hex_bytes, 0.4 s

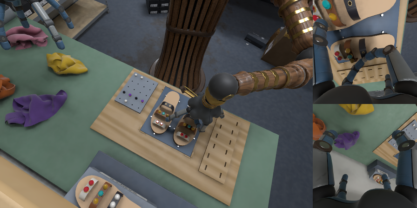R -380 392 442, -3 96 -28, 80 -14 -58, 195, tips 0 -110 179, 109 0 179, 0 109 179, -109 0 179. L 220 649 230, 1 100 0, -9 0 100, 12, tips 0 15 162, 130 0 170, 0 -16 162, -129 0 170. Camera 743, 5 91 42, 100 -6 0

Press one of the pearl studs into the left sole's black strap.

8008008008008008000008008008008008008008008008008008008008027FC81A800800800F3F8008008008008008007FB7F080D800800800
